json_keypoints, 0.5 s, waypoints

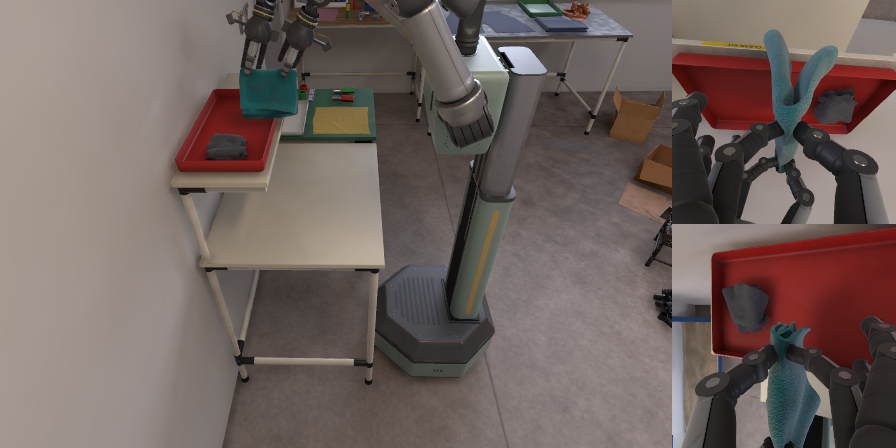R 679 -1 526, 35 31 -89, 12 -95 -28, 4, tips 0 -14 144, 23 78 145, 0 7 145, -23 77 145. L 571 -4 523, 47 4 -88, -2 100 3, 4, tips 0 17 143, 23 -78 145, 0 -5 146, -23 -78 145. Base. Camera 367 1243 1039, 4 -74 -67, -100 -3 -2
{"right": {"points": [637.4, -37.4, 631.9, 678.1, 10.5, 529.0, 680.9, -12.0, 522.4], "thumb": [0.0, -13.9, 144.0], "index": [23.0, 77.9, 144.8], "middle": [0.0, 7.4, 144.7], "ring": [-23.0, 77.3, 145.0]}, "left": {"points": [514.3, -8.1, 629.1, 570.4, 8.1, 523.6, 570.8, -15.7, 522.8], "thumb": [0.0, 16.9, 143.1], "index": [23.0, -77.6, 145.0], "middle": [0.0, -4.6, 146.3], "ring": [-23.0, -78.0, 145.2]}, "base": [0.0, 0.0, 0.000]}

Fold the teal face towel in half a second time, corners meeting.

{"right": {"points": [517.0, -28.3, 585.3, 541.9, 12.4, 474.8, 543.2, -7.0, 469.7], "thumb": [0.0, 7.4, 133.1], "index": [23.0, 78.5, 144.7], "middle": [0.0, -23.5, 125.1], "ring": [-23.0, 78.1, 144.9]}, "left": {"points": [394.8, 3.1, 584.3, 433.6, 12.3, 470.6, 433.5, -7.7, 470.7], "thumb": [0.0, -3.0, 133.7], "index": [23.0, -77.4, 145.1], "middle": [0.0, 29.7, 121.3], "ring": [-23.0, -78.2, 145.3]}, "base": [0.0, -0.1, 0.000]}
